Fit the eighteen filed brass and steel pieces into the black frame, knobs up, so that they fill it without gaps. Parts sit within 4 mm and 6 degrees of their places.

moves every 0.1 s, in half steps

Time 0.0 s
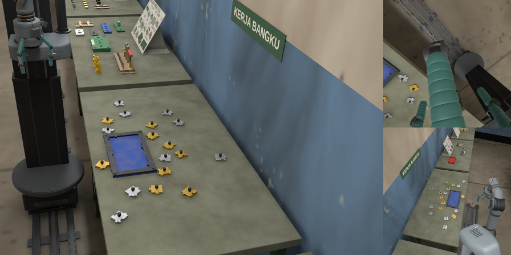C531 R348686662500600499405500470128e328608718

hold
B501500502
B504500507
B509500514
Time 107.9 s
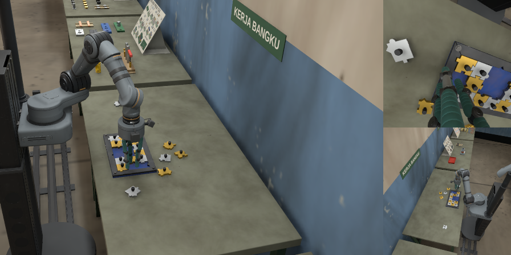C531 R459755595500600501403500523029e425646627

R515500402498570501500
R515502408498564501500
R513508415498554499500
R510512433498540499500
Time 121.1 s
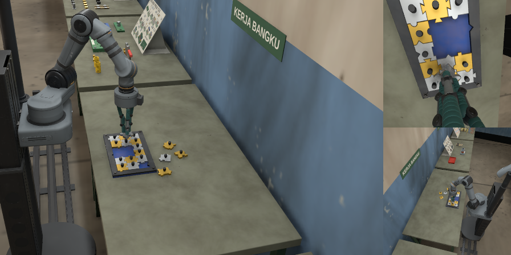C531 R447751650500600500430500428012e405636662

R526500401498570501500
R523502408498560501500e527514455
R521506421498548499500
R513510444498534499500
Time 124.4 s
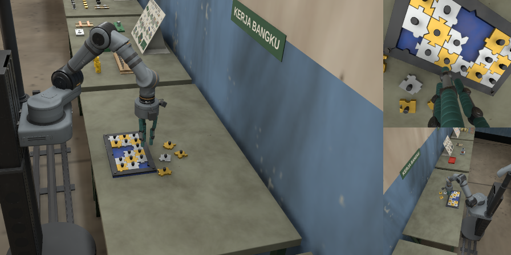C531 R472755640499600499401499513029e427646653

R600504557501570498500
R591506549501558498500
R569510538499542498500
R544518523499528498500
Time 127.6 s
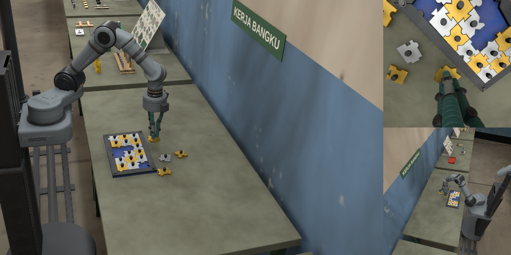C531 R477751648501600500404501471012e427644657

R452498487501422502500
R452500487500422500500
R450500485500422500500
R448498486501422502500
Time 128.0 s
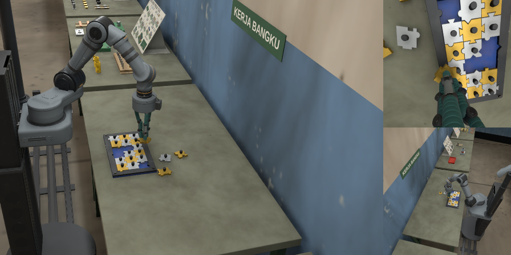C531 R465751644501600500443501418012e420640656

R447498484501422502500e466492499
R445502483501424502500e466494499
R443506483498428501500e472490498
R457510487498444501500
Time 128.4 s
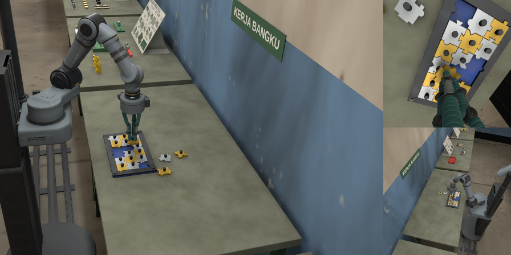C531 R453752641501600500496500400012e413637655

R473512491499464502500
R487508498501482502500
R496502499
hold
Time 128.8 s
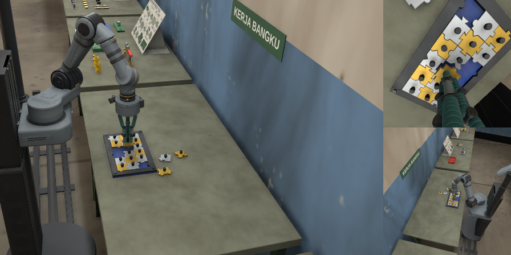C531 R449754639500600500514500401012e412637654

hold
R499512498500498500500
R498524499
R498526499
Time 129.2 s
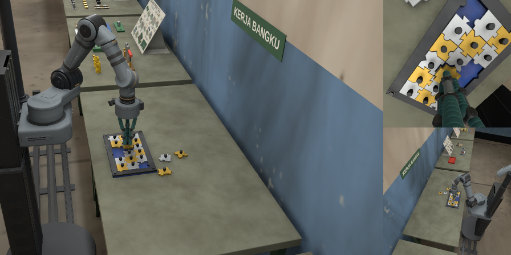C531 R449757639500600500514500401012e414638653

R500522500
R500518500
R500516500
R500510500
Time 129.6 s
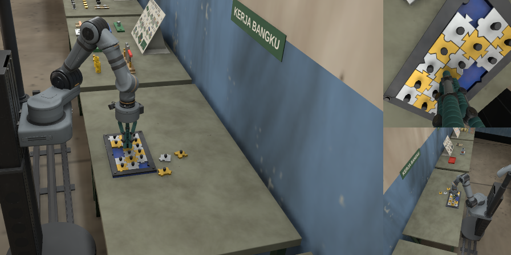C531 R449761639500600500514500401012e416640652

hold
hold
R500500500500500500517
hold
hold
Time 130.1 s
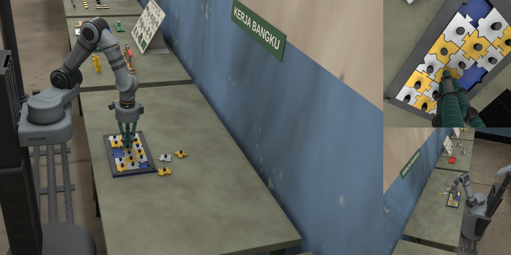C531 R449761639500600500514500401017e417640652

hold
hold
hold
hold
R500492500
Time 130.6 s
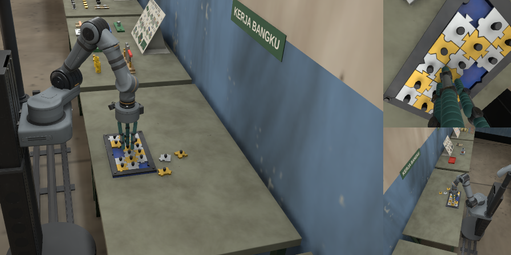C531 R449761639500600500514500401029e417640652

R500480500
R515472496500488500500
R540470488500470500500
R561478482500454500500
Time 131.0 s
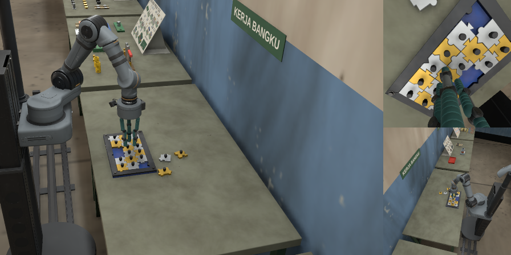C531 R451757639500600500521500402029e416638653

R574492481500440500500
R577500480500432500500
R577500478502428499500
R577500478502428499500
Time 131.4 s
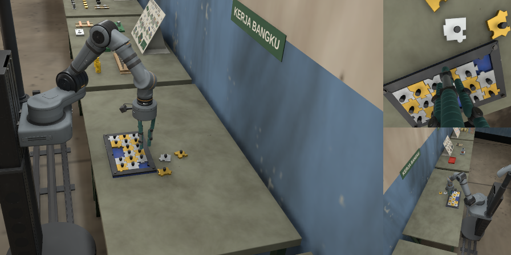C531 R469755634499600500568500426029e428642649

R575500478501428498500
R575504478501432498500
R575508478501438498500
R561512482501450498500
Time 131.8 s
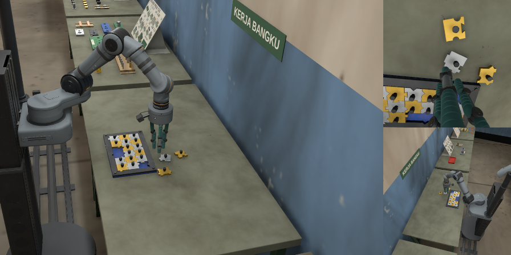C531 R486755629499600500595501469029e440647644

R538516489499470498500
R518514497499484498500
hold
hold
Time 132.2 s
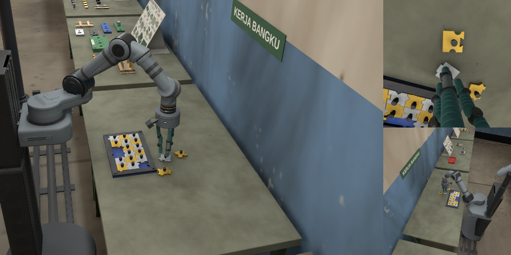C531 R491758628499600500599501484029e445650642

hold
hold
R502508499
R503516497499500498494
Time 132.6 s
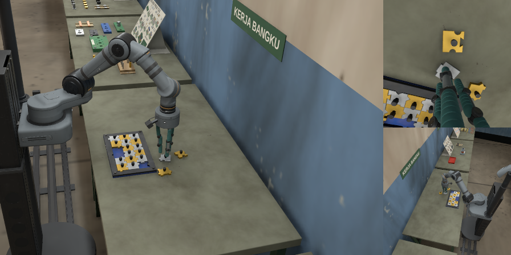C531 R491759628500600500599500484029e445651642

R503522497
R500520500500502500472
R500512500
R500504500500500500500
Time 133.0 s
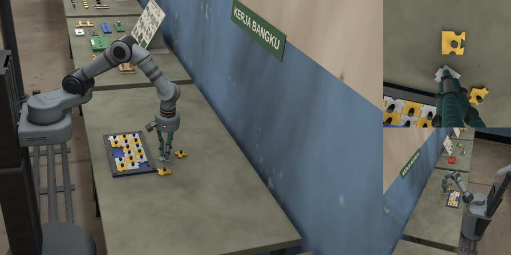C531 R491763627500600500599500483013e447653641

hold
hold
hold
R500498500
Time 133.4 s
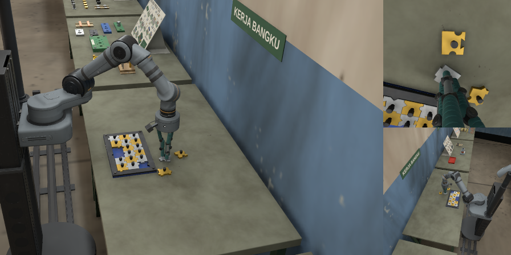C531 R491763627500600500599500483012e447653641

R500486500
R500472500500502500500
R492456500500518500500
R480448504500538500500
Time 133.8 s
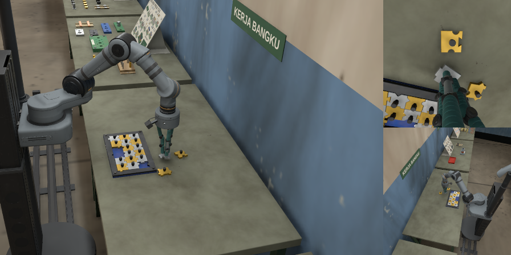C531 R491759627500600500598500481012e444650642

R462460507500558500500e457478517
R448478509500570500500
R446490509501574502500
R450496508499574502500
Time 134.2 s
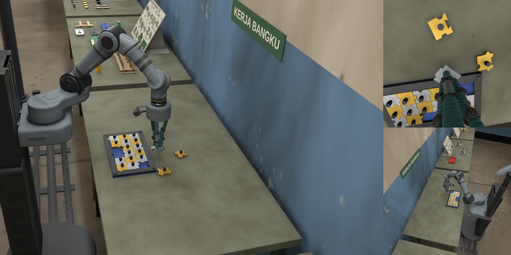C531 R481751629501600500576499435012e434645645

R452500508499574502500
R454498507501574502500
R452498508501576502500
R454500507500576500500
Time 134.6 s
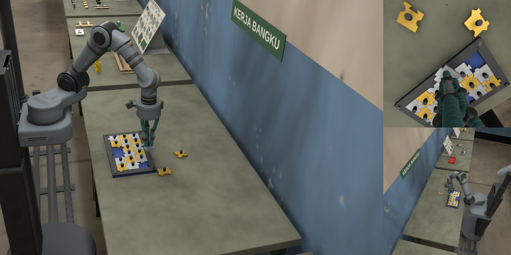C531 R471751630500600500529500404012e427642648

R454500507500576500500
R455498509501576502500
R456498506499576502500
R456500506499576502500
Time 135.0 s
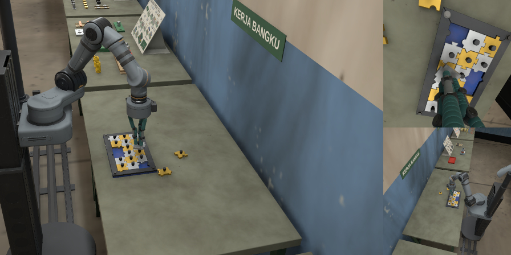C531 R461751632501600500472500404012e419639650

R454500507501576502500
R452498508501576502500
R450498508500576500500
R446500509498576501500
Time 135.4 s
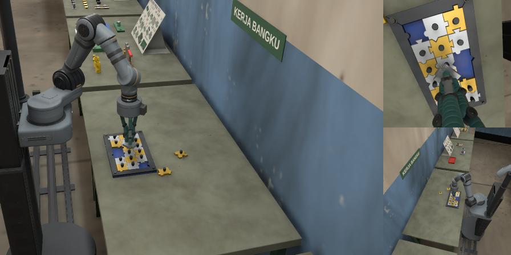C531 R451751633501600500424501435012e412636652

R445502510499574502500
R446506509501568502500e463496509
R458510506501554502500
R474510503498534501500
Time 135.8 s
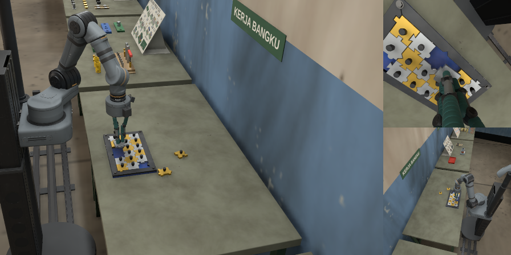C531 R440753635501600500402501480012e405635654

R488508503498516501500
R498502501501506502500
hold
hold
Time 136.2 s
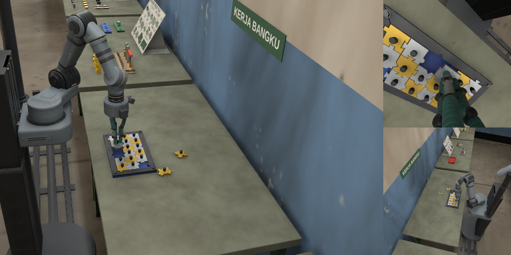C531 R438754635500600500401500488012e404635654

R501514502500498500500
R502526501500496500500
R502526501
R500520500
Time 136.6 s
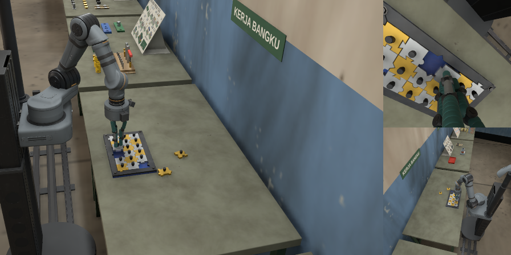C531 R439758636499600500401499486012e408637652

R498518501499500498500
R500516500
hold
R500502500
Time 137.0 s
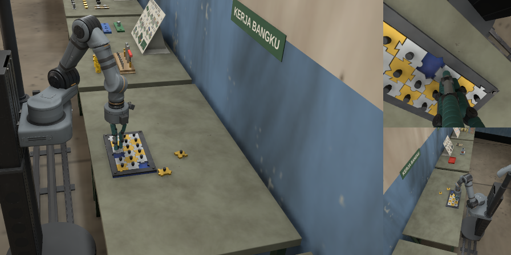C531 R439761636500600500401500486012e409638651

hold
hold
R500502500500500500517
hold
R500502500
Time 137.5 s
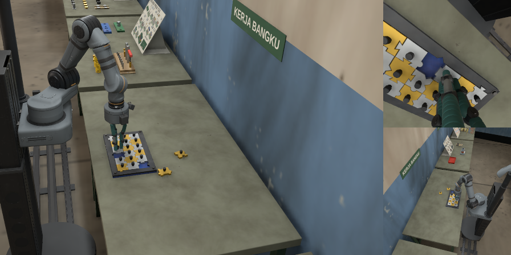C531 R439761636500600500401500486019e409638651

hold
hold
hold
R500494500
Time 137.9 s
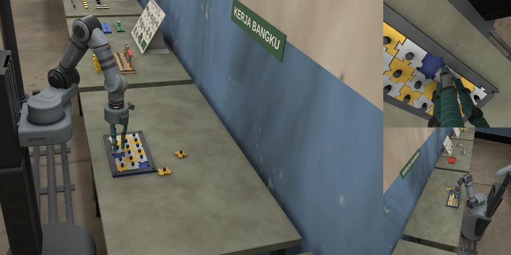C531 R439761636500600500401500486029e409638651

R500482500
R516472499500506500500
R542470500500516500500
R569478501501526502500
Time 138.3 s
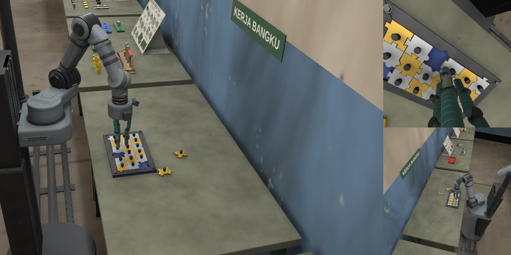C531 R444755636500600500400500494029e409637653

R589490499501538502500
R604498499500548500500
R615500500499556498500
R621500500499560498500
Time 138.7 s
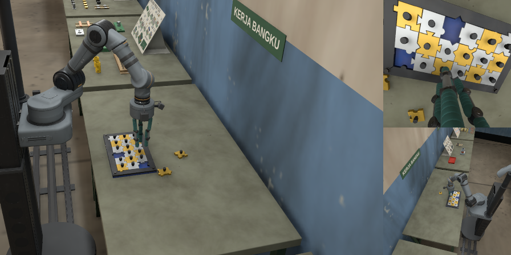C531 R467755636499600499405499531029e423642651

R623500500499562498500
R621502500501560498500
R616502500501556496500
R606504501499550496500
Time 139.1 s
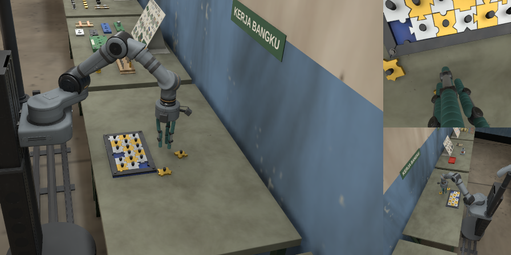C531 R493755636499600500427499568029e441652649

R592506501499540496500
R571512500501528498500e545542491
R544518500501518498500e528538496
R521516500e512520499
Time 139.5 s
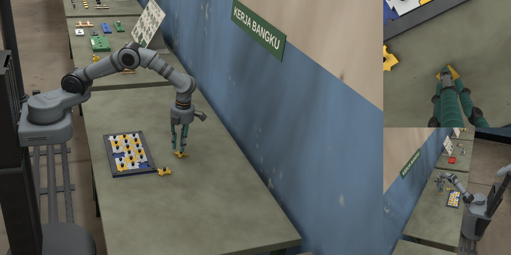C531 R506758636499600500441499581029e452661647

R506508500501502496500
R502502499
hold
R500500500500500500500
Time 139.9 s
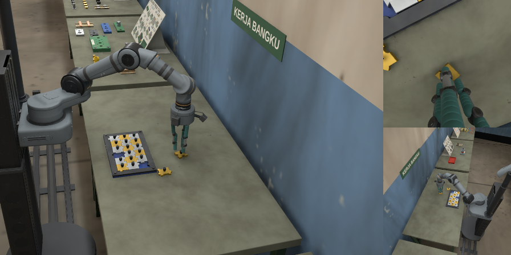C531 R506758636500600500442500581029e453662647

hold
hold
R503502503
R507504504
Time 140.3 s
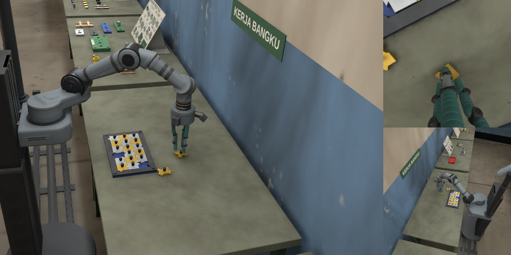C531 R507758637500600500442500581029e453662647

R505510503
R502516501500500500493
R500520500
R500520500500500500471
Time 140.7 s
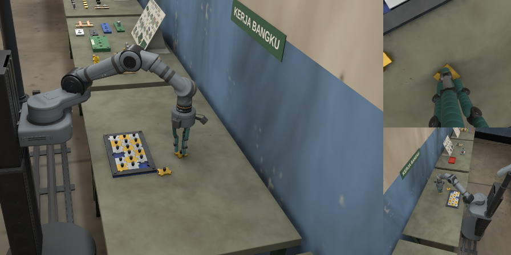C531 R507762637500600500442500581022e454664647

R500512500
hold
hold
hold
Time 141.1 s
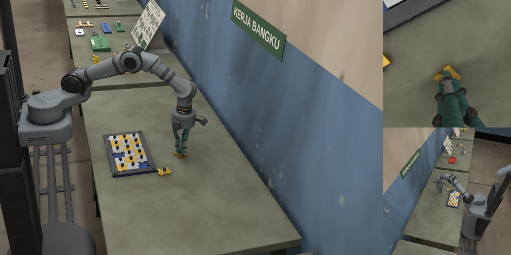C531 R507763637500600500442500581012e455665647

R500500500
R500498500
R500486500
R500472500500498500500
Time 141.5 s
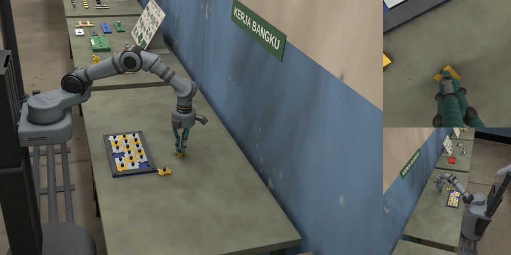C531 R507761637500600500442500581012e454664647

R494458495500482500500
R487450491500462500500
R477458484500444500500
R467476478500432500500
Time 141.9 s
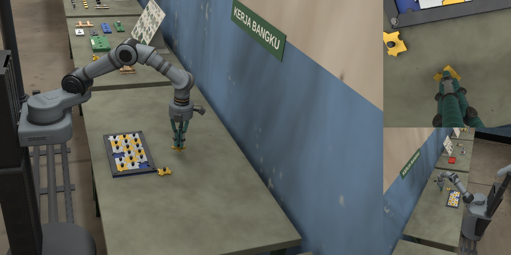C531 R504752634501600500419501558012e450657647

R461488474501426502500
R462494476501424502500
R464498477501426502500
R467498478500428500500
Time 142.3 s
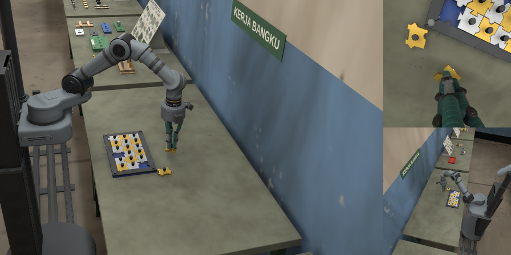C531 R496751629500600500400500506012e445651644

R469498478500426500500
R467498478501424502500
R467500478501424502500
R469500478500426500500
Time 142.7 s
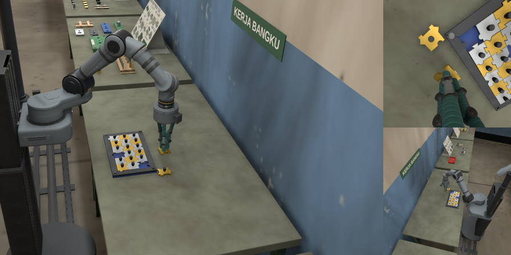C531 R489751624500600500413500451012e441647642

R469498478500426500500
R467498478501424502500
R467500478501424502500
R464500477501424502500e483492490
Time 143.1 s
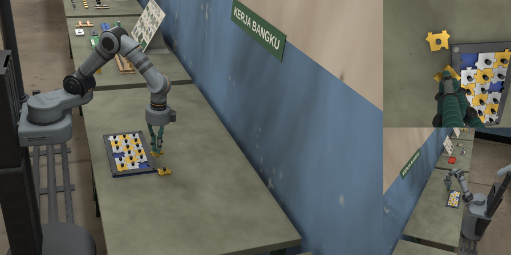C531 R482751619501600500453500412012e437643639

R464498477500424500500
R460500476500424500500
R461502474501426502500
R463506473501430502500
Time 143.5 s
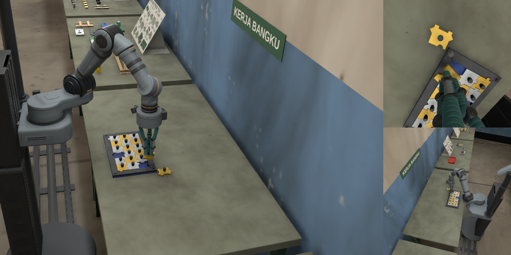C531 R474752615501600500501500400012e433641636

R471510479501446502500
R480512487500466500500
R491508496500482500500
hold
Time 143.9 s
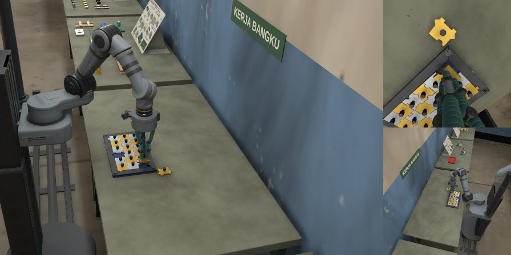C531 R470754611501600500530500405012e432640634

R500498500
hold
R499500498
R498504499
R497510497
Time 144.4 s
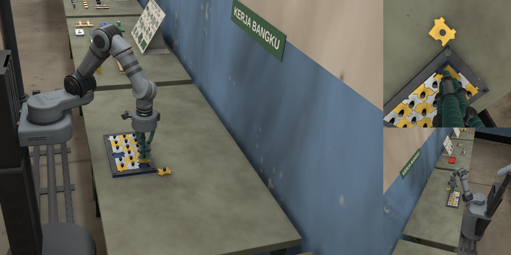C531 R470754611500600500530500405012e432640634

R497516497
R499520498
R500518500
R500516500
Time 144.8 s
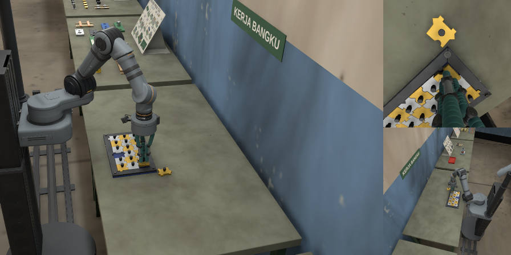C531 R469758611500600500530500405012e434642632

R500516500
R500516500
R500510500
hold
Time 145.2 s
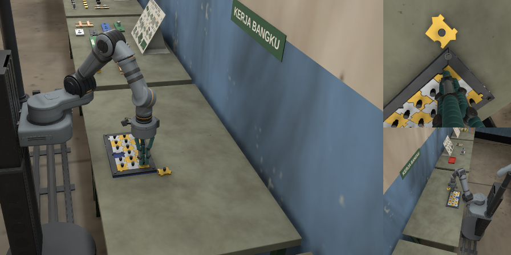C531 R469761611500600500530500405012e435644631

hold
R500500500500500500517
hold
hold
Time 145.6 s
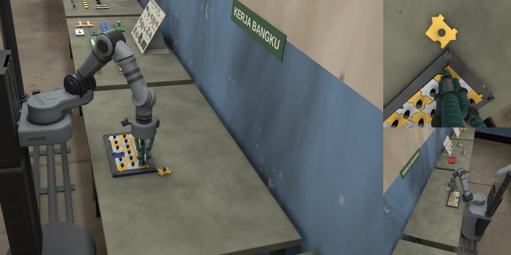C531 R469761611500600500530500405020e435644631

hold
hold
hold
R500494500
R500484500
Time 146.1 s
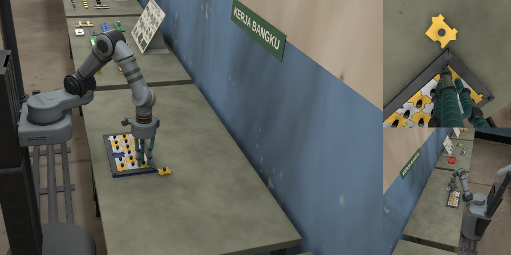C531 R469761611500600500530500405029e435643632

R510474497500494500500
R528470490500484500500
R549476482500474500500
R568488476501462502500
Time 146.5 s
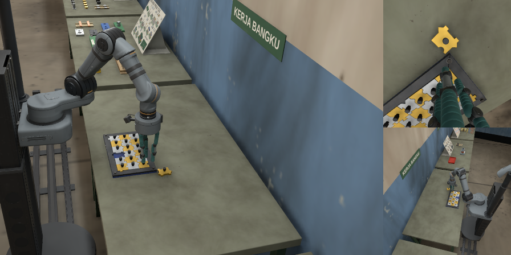C531 R475755609501600500540500408029e436643631

R574500475501456502500
R572508475500458500500
R555512480501468498500
R532516489501480498500
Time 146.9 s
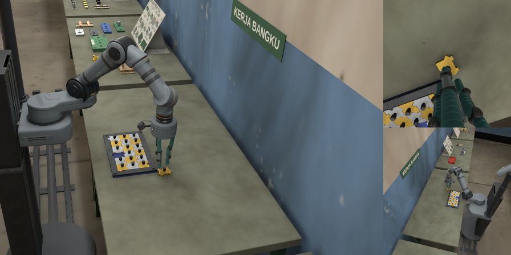C531 R490756604499600500565501424029e447649625

R515514494
R506506498499498498500
hold
R498500501499500498500
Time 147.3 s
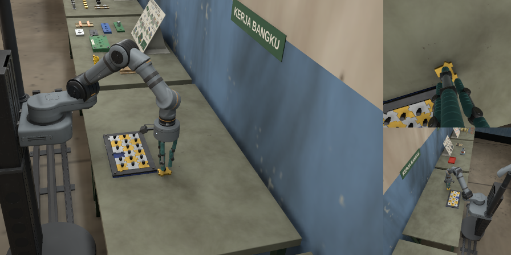C531 R492758603499600500568501427029e449650624

hold
hold
R501506502
R501516502500500500494
